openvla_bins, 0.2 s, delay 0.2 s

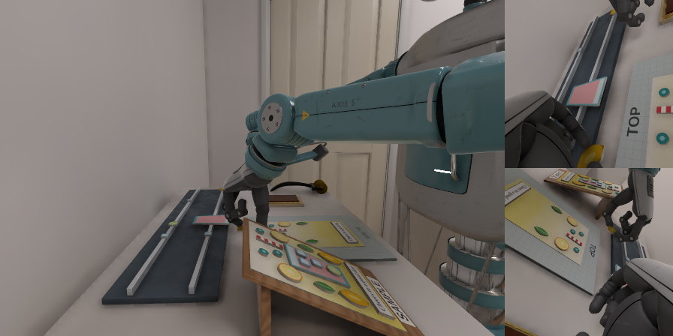R 16 72 721, 2 99 17, -25 17 -95, 14, tips 17 26 106, 17 68 107, 6 43 74. L -14 114 487, 0 99 17, 73 11 -67, 10, tips 17 -29 107, 18 -64 108, 6 -44 63. Base. Camera 234, -1 -98 -17

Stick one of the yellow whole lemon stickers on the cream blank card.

118 126 139 128 156 133 38 128 128 128 128 128 128 128 128 128 144 128 128 128 146 132 0 128 128 128 128 128 128 128 128 128 128 128 128
